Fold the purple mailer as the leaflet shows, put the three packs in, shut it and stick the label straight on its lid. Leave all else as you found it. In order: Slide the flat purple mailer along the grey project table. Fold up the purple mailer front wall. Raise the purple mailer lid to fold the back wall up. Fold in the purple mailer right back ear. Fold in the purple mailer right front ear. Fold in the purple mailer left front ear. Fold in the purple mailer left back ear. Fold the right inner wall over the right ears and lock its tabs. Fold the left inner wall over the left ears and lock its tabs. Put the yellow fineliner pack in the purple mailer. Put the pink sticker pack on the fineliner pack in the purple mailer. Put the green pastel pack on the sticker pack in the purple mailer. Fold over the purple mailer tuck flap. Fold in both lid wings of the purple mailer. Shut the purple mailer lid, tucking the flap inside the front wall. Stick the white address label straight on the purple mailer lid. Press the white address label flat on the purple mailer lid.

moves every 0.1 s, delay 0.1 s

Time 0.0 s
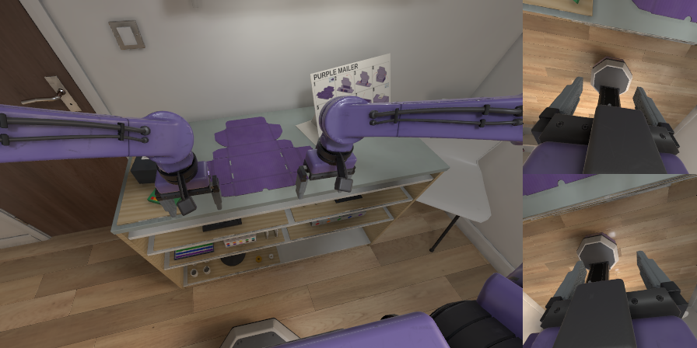C550 R537613330500600500598500519094e605533287 L462611316500600500598500519094e417515258 E489550

hold
B503500494
B511500479
B521499461
R502502503 B528499448
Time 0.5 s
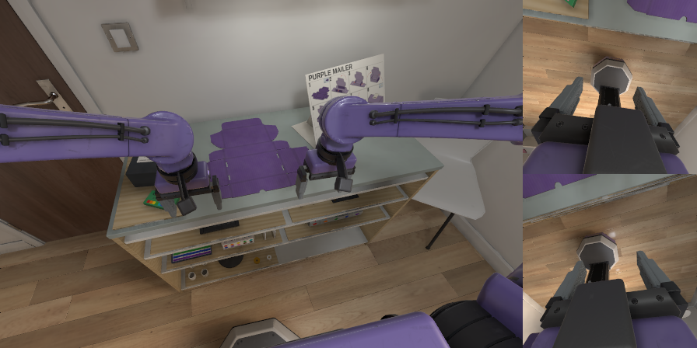C549 R537612330500600501598499519094e605534288 L462611317500600500598500519094e418515260 E489550

B529499445
L502501502 B525499452
L501499498 B517499467
hold
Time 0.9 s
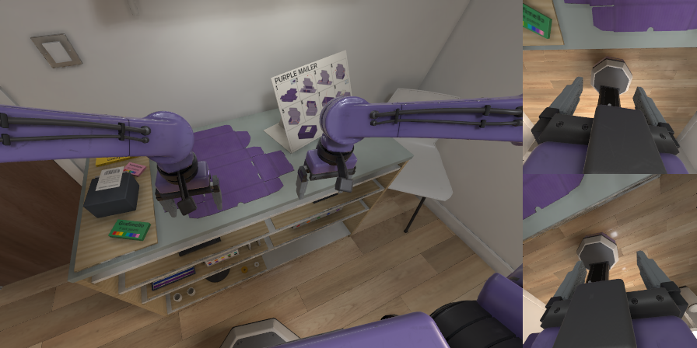C550 R537613329500600500598500519094e604533285 L462612316500600499598500519094e417515255 E489550

R498497496 L498498496
hold
hold
hold
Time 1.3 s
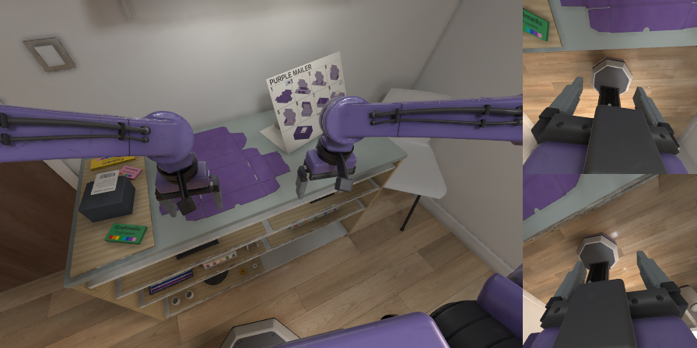C549 R537612330500600500598500519094e605534287 L462611316500600500598500519094e417515259 E489550

hold
hold
hold
hold
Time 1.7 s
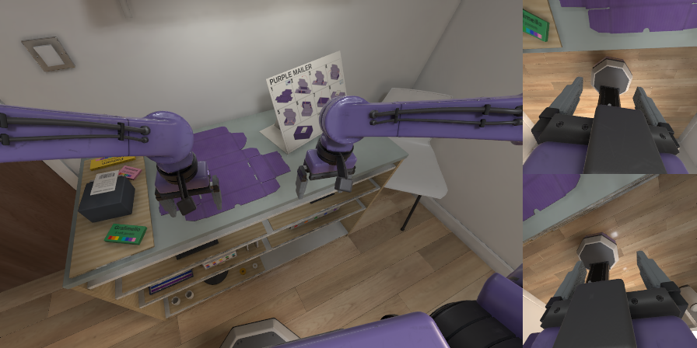C550 R537613330500600500598500519094e605533287 L462611316500600500598500519094e417515258 E489550

hold
hold
E504498
E524491
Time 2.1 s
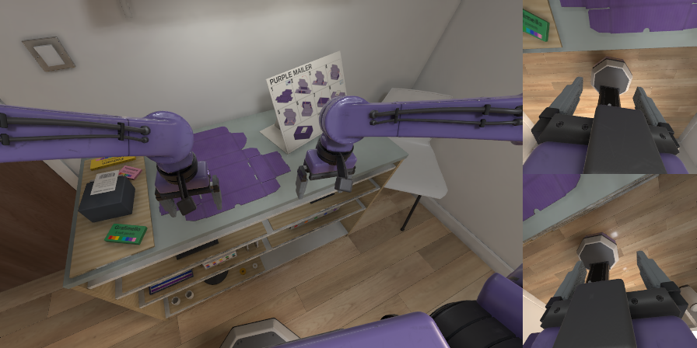C550 R537613330500600500598500519094e605533287 L462611316500600500598500519094e417515258 E489550

E553480
E580470
E590466
E576472
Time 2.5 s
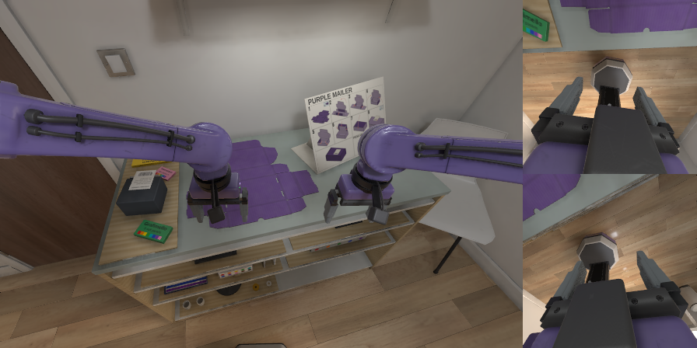C545 R558614318500600500600500497094e615535261 L482613322500600500600500497094e425517275 E502545

hold
hold
hold
hold
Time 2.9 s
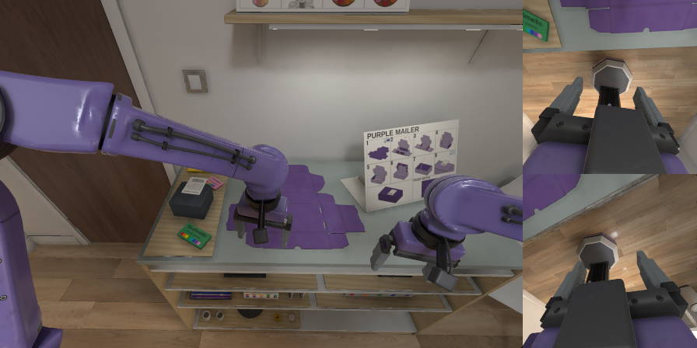C540 R575616304500600500597500476094e619537236 L501615323500600500597500476094e437518289 E514541

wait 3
R500500501
R502500507501500499500
R505501519503500498500
R509502537506500496500e495502520
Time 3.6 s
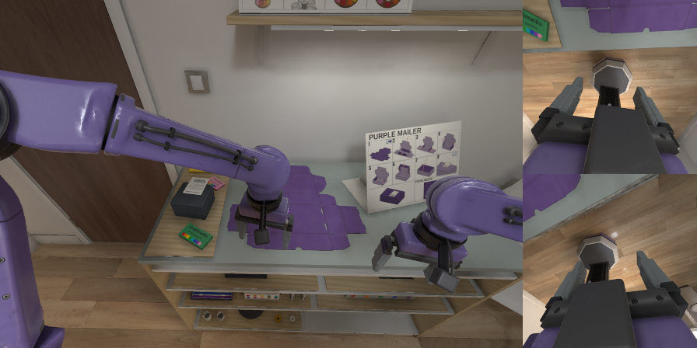C540 R576616304501600501597499476094e619537236 L502615323500600500597500476094e437518289 E514541

R513504556510499495500e492505530
R515507575513498493500e489509540
R515510590516497492500e484514549
R512513601519496491500e480521557
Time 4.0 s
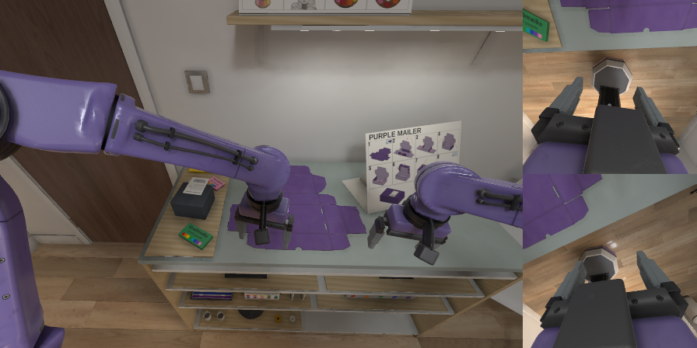C540 R580617322506599510597496477094e616537244 L502615323500600500597500476094e437518289 E514541

R506518608520494491500e477529560
R499523610521492491500e473538562
R492529606521492492500e470546560
R486535598520492494500e469553555
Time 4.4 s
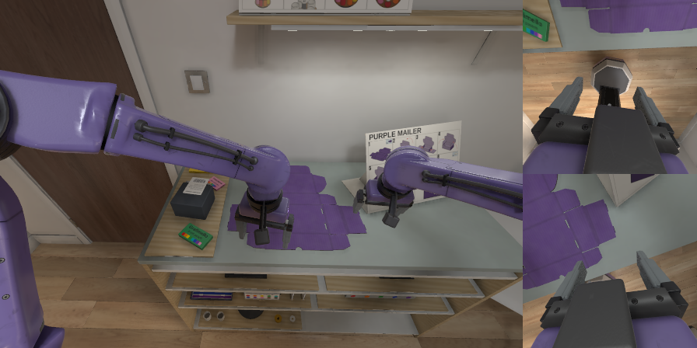C540 R581623355514594530598491482094e609545263 L502615323500600500597500476094e437518289 E514541

R482539586518492495500e468555547
R480541572516493497500e469556539
R481541557513494497500e471554530
R484538543511495498500e475546522
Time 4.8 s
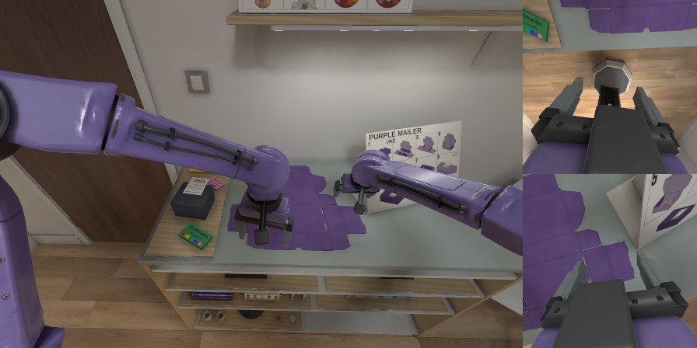C540 R576635381516587547599489488094e599562279 L502615323500600500597500476094e437518289 E514541

R488532530e480538514
R492523519506498499500
R495513510
hold
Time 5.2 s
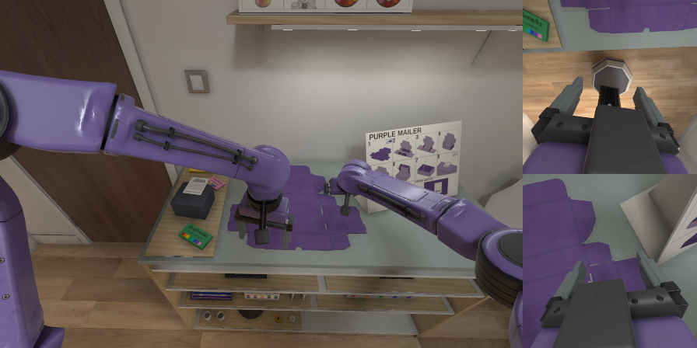C540 R572644391515583554599488490094e591574285 L502614323500600500597500476094e437518289 E514541

hold
hold
hold
L501500501
L503502504501502500500e500503506
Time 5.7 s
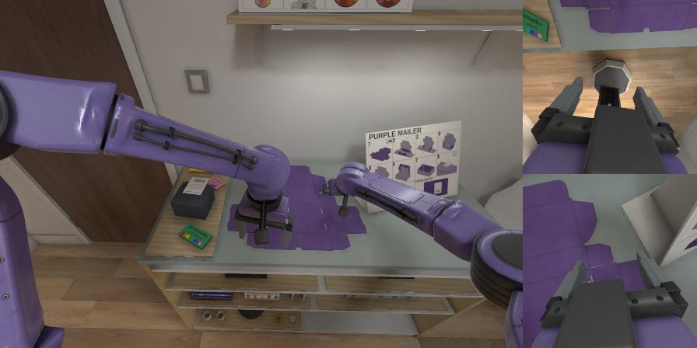C540 R572645392515582555599488490094e591576285 L502614323500600500597500476094e437518289 E514541

L506504509502504500500e499508513
L511506516504506500500e498515521
L515509524506508499500e497523528
L520511533508509498500e496532535
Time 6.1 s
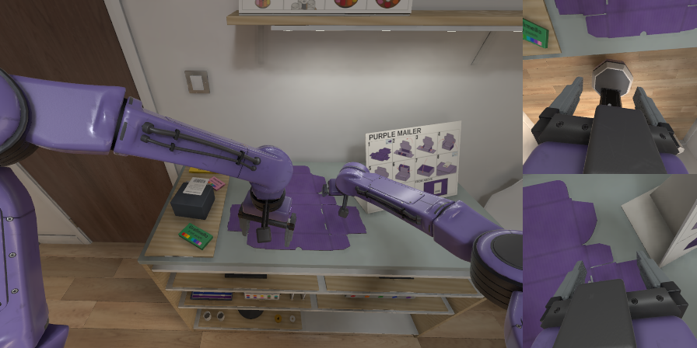C540 R572645392515582555599488490094e591576286 L504616326500600502596501472094e437521293 E514541

L522513542511508496500e494540539
L523514552513506495500e492548541
L520516562515503494500e490556541
L514518571517499493500e489562539
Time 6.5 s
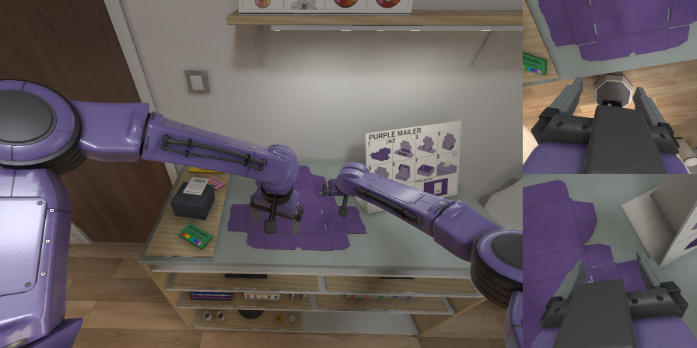C540 R572645392515582555599488490094e591576286 L511620339504599513593501464094e435532304 E514541

L504521579518494493500e486567534
L492525584519489494500e484570528
L477529585519485496500e482570521
R500500500 L463533583519482499500e483568515
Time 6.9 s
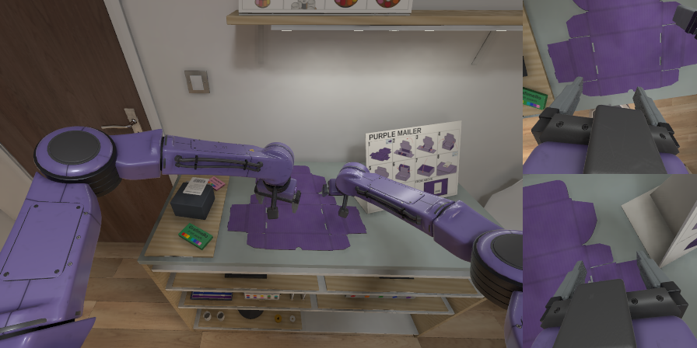C540 R572645392515582555599488490094e591576285 L512626363509595531595501469094e432552315 E514541

L451535576517480501500e483563509
L443536567516480503500e481557503
Re500501500 L440535556514481504500e483550499
L443531543511484505500e486541498
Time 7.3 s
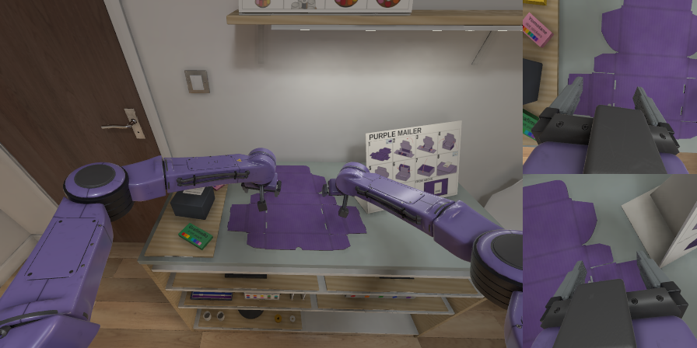C540 R572645392515582555599488490094e591576285 L498637386500588548599506490094e427572319 E514541

L452524531509487505500e489531497
L465517520506491504500e492521497
L480509511
L491504504502497501500
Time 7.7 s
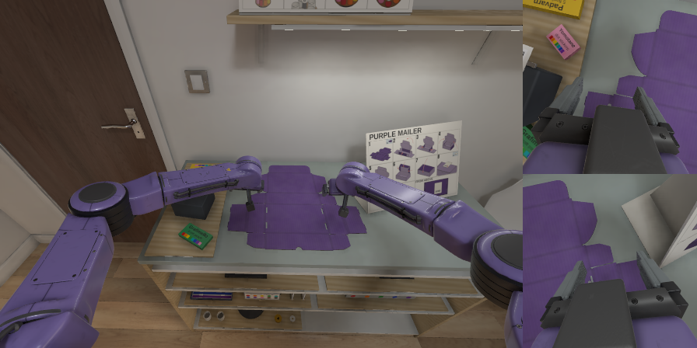C540 R572645392515582555599488490094e591576285 L484645396488583555599511504094e423583318 E514541

hold
L499500500
hold
hold
R505504502 L500505501
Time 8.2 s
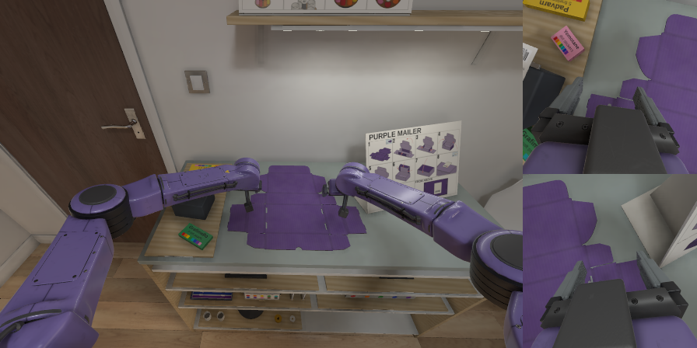C540 R572646392515582555599488490094e591576286 L482645397487582556599512506094e422584318 E514541

R510509505500500500473 L499509501500500500473
R515513507 L499513502
R516515509500500500462 L499514502500501500460
R517515509 L499515502500501500472
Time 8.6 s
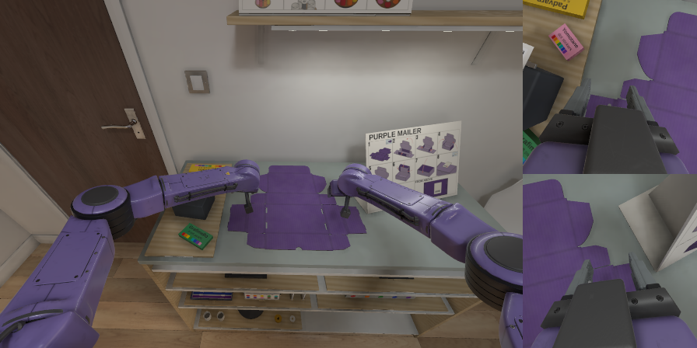C540 R575648393515582555599488490053e590578286 L482648397487582556599512506053e423585318 E514541

R517515508500500500473 L499516502500501500466
R515518507 L498518502
R511521505500500500487 L499521502500500500488e505513500
R507524504 L500523501
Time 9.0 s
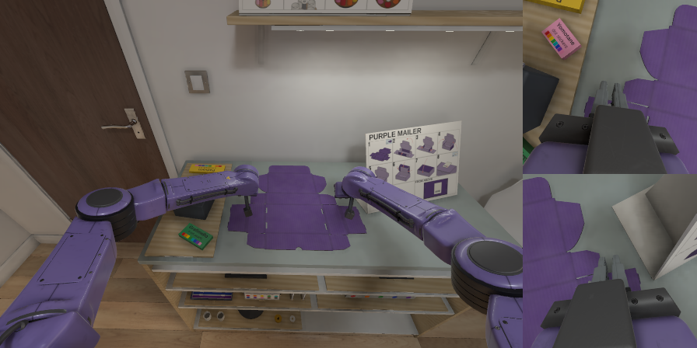C540 R580653396515582555599488490000e588583287 L481653398487582556599512505000e424587318 E514541

R504523501 L500523499
R501516496 L500516494
R500509489 L499509489
R500503482500501500500 L500503487500501500500
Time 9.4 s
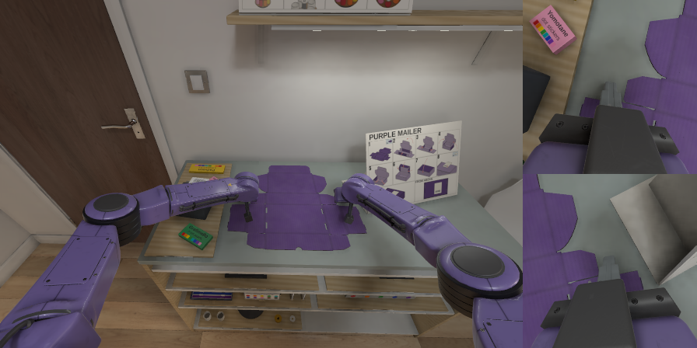C540 R581660396515582555599489490000e585587287 L481660398487582555599512506000e425590318 E514541

R500501477500502500500e526486491 L500501487500503500500
R500501473500504500500e527485489 L501501487500504500500
R500501471500505500500 L501501488500505500500
R500501468499506500500 L501501487500506500500
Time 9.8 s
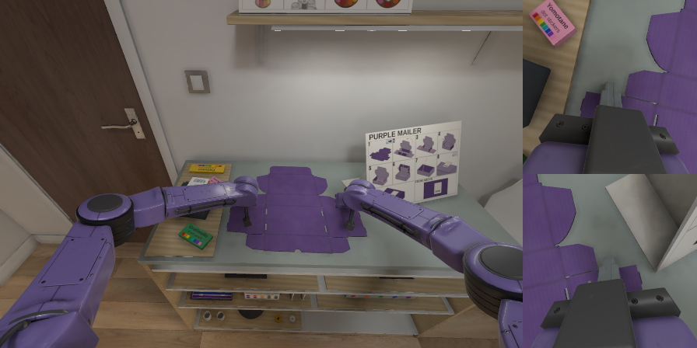C540 R581660389517582555599488488000e592583285 L481660394489582556599512503000e422590318 E514541

R500501465499506500500 L501501487500506500500
R500501462499507500500 L502501486499507500500
R499501460499507500500 L502501485499507500500
R499501459499507501500e521488486 L503501484499507500500
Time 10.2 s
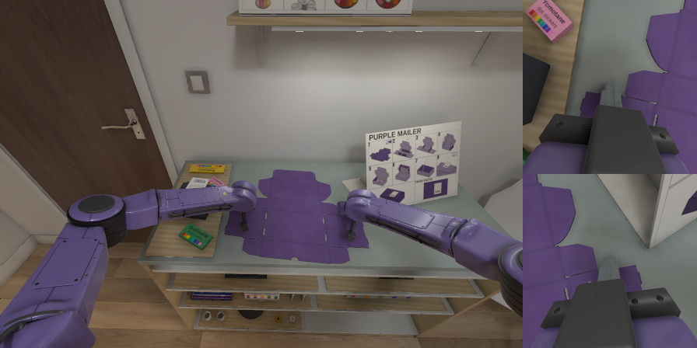C540 R581660379520582554597488481000e599578281 L482660390493582557599511496000e419590316 E514541

R499501459499507501500 L502501484499507500500
R499501459499507500500 L503501484499508500500
R498501461499507500500 L503501484499507500500
R498501463499507500500 L503501485499507500500
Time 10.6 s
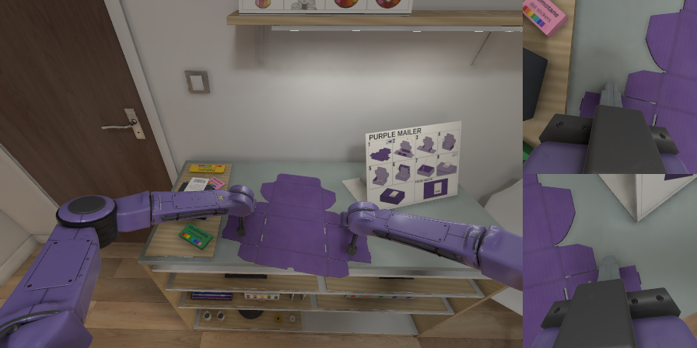C540 R581660366524582552596489474000e606573276 L483660385497582557599511488000e415589315 E514541

R498501466499507500500 L503501486500506500500
R498501470499506500500 L502501488500506500500e492503496
R499499475499505500500 L503498490500505500500
R500486485e507492492 L503484496
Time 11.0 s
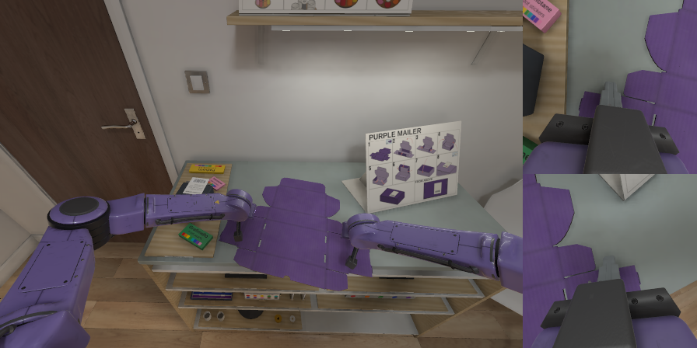C540 R580660356528582551594489467000e609570273 L484660381501582558598511482000e412589314 E514541

R498473495e505488493 L503470500499503501500
R484470499497500502500e499486498 L505463494501507505500
R467478496495499504515e492488505 L506467481502514509510
R449489491494498506500e485493512 L509478463504523515509
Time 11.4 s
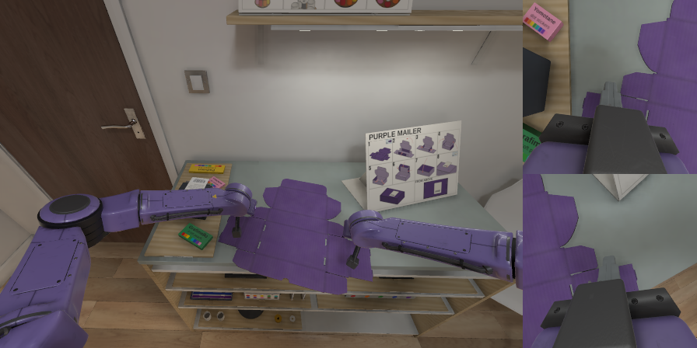C540 R578653353528583549593489466000e611567271 L485652380502582558596514476000e410586313 E514541

R439496487493497508531 L511487450506530520512
R433500485492497508500 L513493441507535523500
R432502484492497509519 L514495438507537524517e494495497
R434503484492497509500 L514496436507537524500e496497498
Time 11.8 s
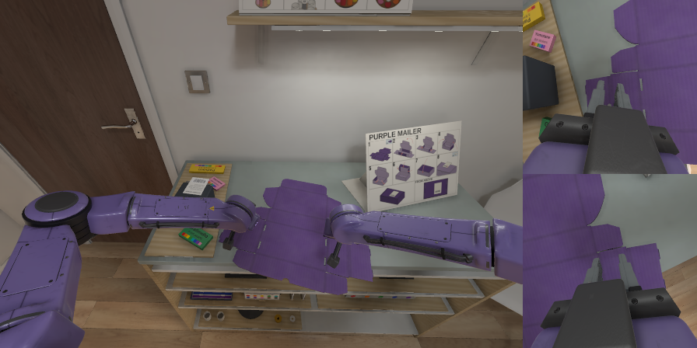C540 R559652349520588543595494469047e606565275 L488648365505579561579534450034e407583312 E514541

R438505485493497508516 L514497436507537524514e500498500
R454513489494497506500 L514497436507537524500e504498502
R471520493 L515499437507537524513
R487523497 L516505443506535522500
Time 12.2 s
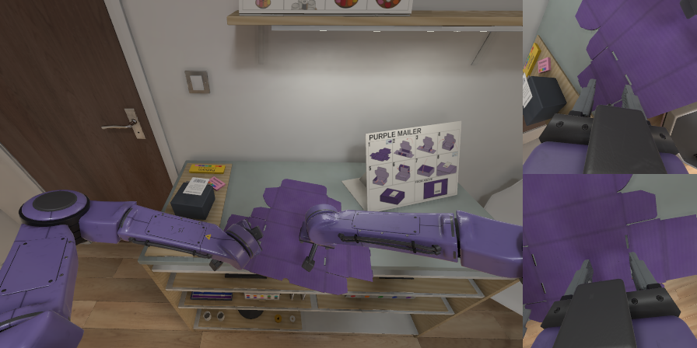C540 R542654345512592537596499472068e598566281 L493647345510576564542555428062e407582312 E514541

R495522498 L517514451506531520507
R499515499e499511502 L517526462505527518500
R500508499500500500503 L517536471505523515500
R500503500 L517543477504521514500
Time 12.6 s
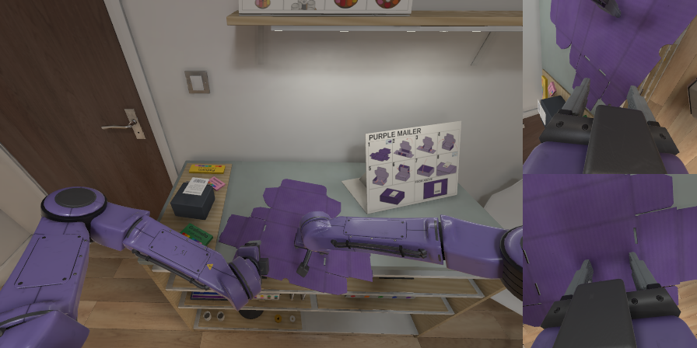C540 R539660344510593536596500473068e595569283 L498651330516574565503565424070e412582315 E514541

L517544481503519512500
L512533487502513508500
L507519493
L502508497500503502500
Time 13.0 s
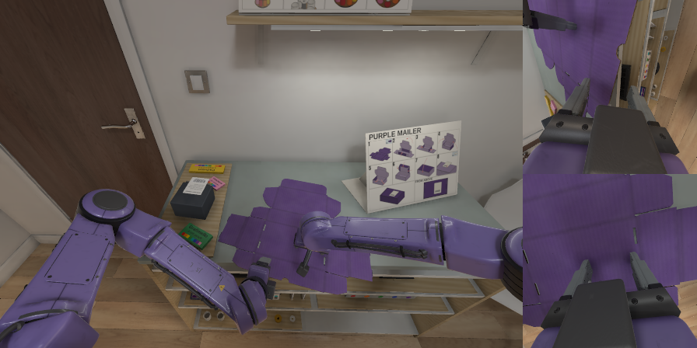C540 R539660344510593536596500473071e595570283 L503663324518574565481567428070e421587318 E514541

hold
L500501500
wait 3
L500500501
hold
hold
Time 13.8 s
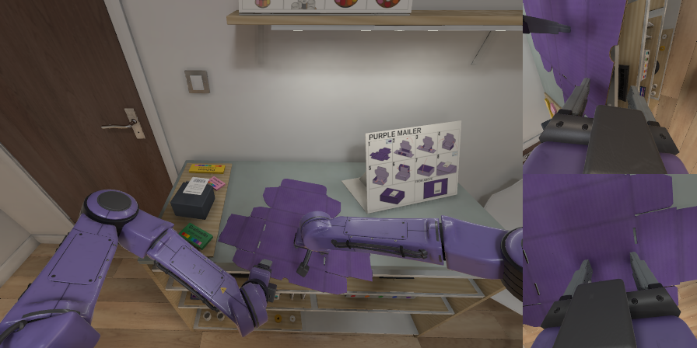C540 R539660344510593536596500473071e595570283 L503664324519574564479567429070e423588318 E514541

L501500512e497499499
L503500522e496498499
L505500530
L505500531
L504496522500499499500
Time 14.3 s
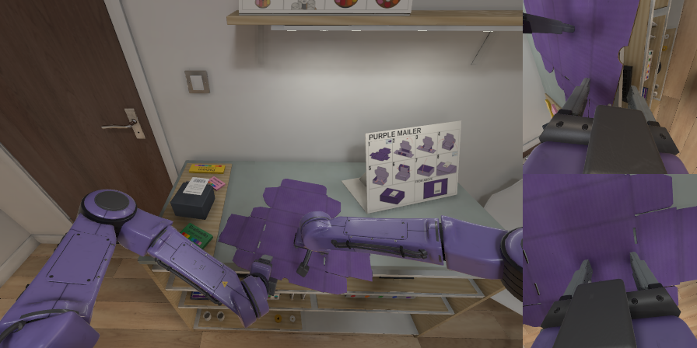C540 R539660344510593536596500473071e595570283 L504665329518574564479567429070e422588318 E514541

L501493512500499500486
L500489502
R500503500500500500500 L499487499500500500485
L499487497
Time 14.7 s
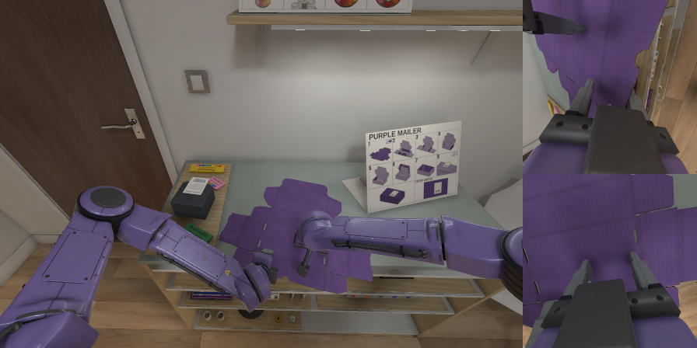C540 R539660345510593536596500472071e595570283 L505663334518575564480567428056e422585318 E514541

L500486497500500500486
L499486496
L500487496500500500485
L499486496
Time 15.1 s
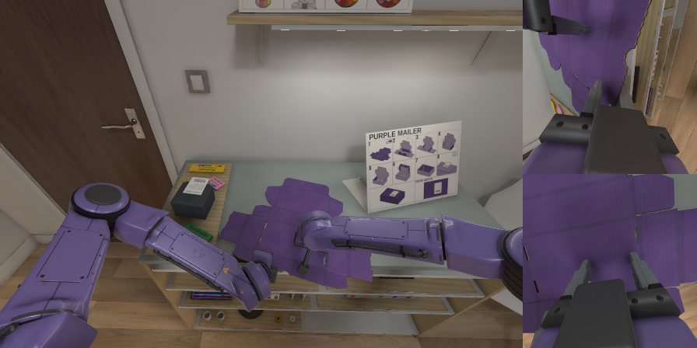C540 R539660345510592537596500472071e595569283 L504659333518575564479567428029e421583318 E514541

L499487497500500499492
L500490498500500499485
L499495497e497502498
Le497501499
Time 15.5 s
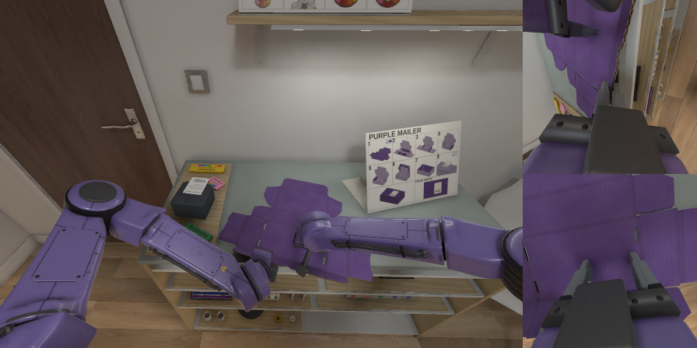C540 R539660344510593536596500473071e595569283 L504656332519574565479567429007e420581318 E514541

R502501500
R502483501
R503462501500501500493
R505446500498504502500e510471489
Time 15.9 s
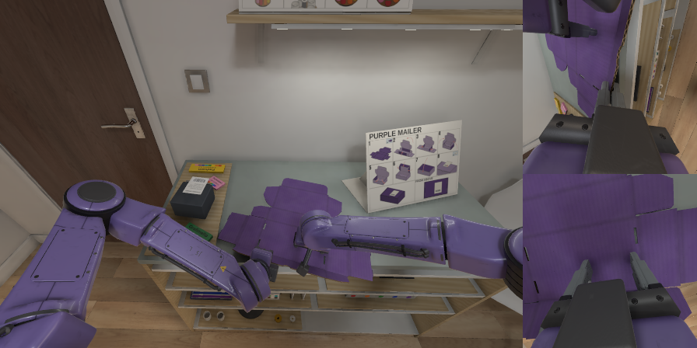C540 R539658344510593536596500473071e595568283 L504654331519574565479567429006e420581318 E514541

R509444498496509504490e512472487
R518456497491518508500e514480487 L500499498499501499500
R528470497487526511500e516488486 L500498499498502498500
R535480496484532514500e517495487 L500496499498504497500
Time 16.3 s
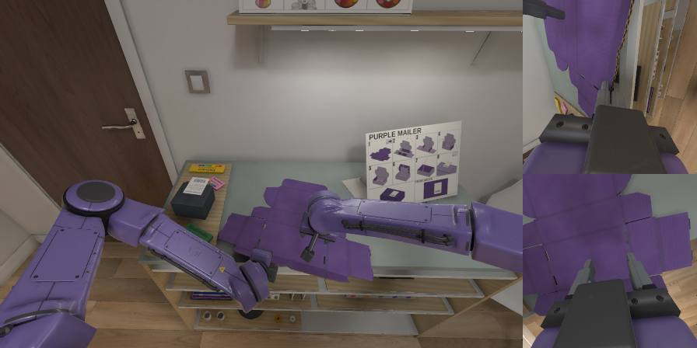C540 R542643344510594532594502465060e599561279 L504654331519574565480568429006e419581318 E514541

R537486495483536516500e518499487 L501494499498505496500
R538487495482538517500e518501487 L501492498498506495500
R538488495482538517500e517502487 L501491498497507495500
R538488496481538517500e516504488 L500491498497507494500
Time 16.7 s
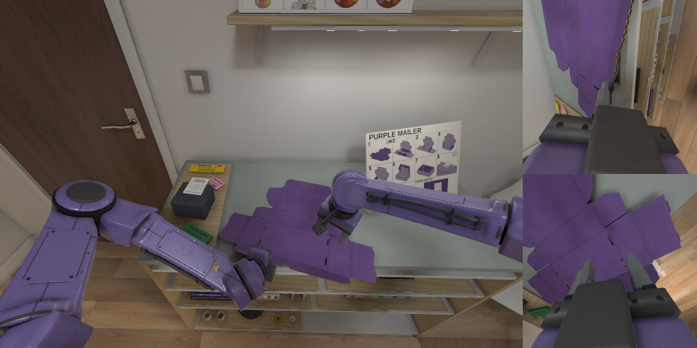C540 R551638343504599515577507437060e604559274 L504653331524574563479567429006e416580316 E514541

R538488496481538517500e515504488 L500491499497507494500
R537487497481538517500e514505489 L500491499497507494500
R537487497481538517500e513505489 L501491499497507494500
R537487498482538517500e513507490 L501492499497507495500
